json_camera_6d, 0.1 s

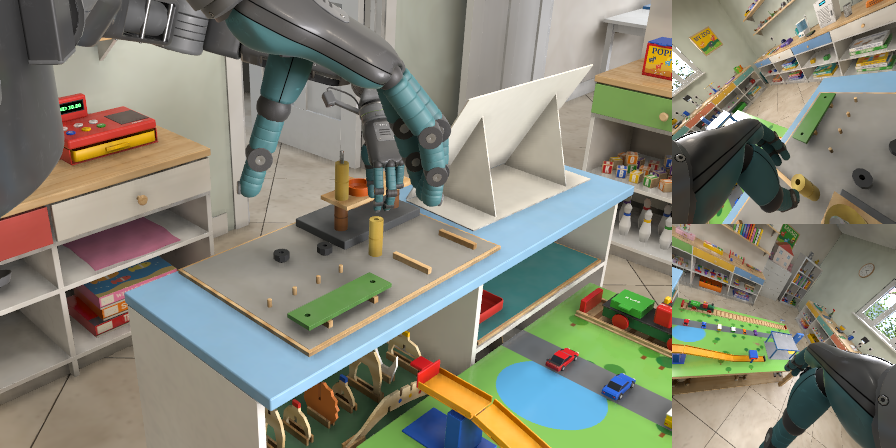R 1 -31 508, -1 90 44, 100 -3 7, 96, tips 15 -12 123, 21 106 124, 4 106 125, -13 107 122. L 74 -48 1357, -1 90 44, -26 -43 86, 42, tips 15 -18 124, 23 -75 125, 6 -76 125, -10 -40 66. Base. Camera 682, 1 -90 -44
{"right": {"position": [0.001, -0.031, 0.508], "rotation": [-0.074, -0.443, 0.894, 0.997, -0.026, 0.070], "gripper": 0.096, "thumb": [0.015, -0.012, 0.123], "index": [0.021, 0.106, 0.124], "middle": [0.004, 0.106, 0.125], "ring": [-0.013, 0.107, 0.122]}, "left": {"position": [0.074, -0.048, 1.357], "rotation": [-0.967, 0.103, -0.235, -0.256, -0.432, 0.865], "gripper": 0.042, "thumb": [0.015, -0.018, 0.124], "index": [0.023, -0.075, 0.125], "middle": [0.006, -0.076, 0.125], "ring": [-0.010, -0.040, 0.066]}, "base": [0.000, 0.000, 0.000]}

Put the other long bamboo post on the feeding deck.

{"right": {"position": [0.001, -0.031, 0.508], "rotation": [-0.074, -0.443, 0.893, 0.997, -0.026, 0.070], "gripper": 0.096, "thumb": [0.015, -0.012, 0.123], "index": [0.021, 0.106, 0.124], "middle": [0.004, 0.106, 0.125], "ring": [-0.013, 0.107, 0.122]}, "left": {"position": [0.074, -0.047, 1.358], "rotation": [-0.967, 0.103, -0.234, -0.255, -0.432, 0.865], "gripper": 0.042, "thumb": [0.015, -0.018, 0.124], "index": [0.023, -0.076, 0.125], "middle": [0.006, -0.075, 0.125], "ring": [-0.010, -0.040, 0.066]}, "base": [0.000, 0.000, 0.000]}
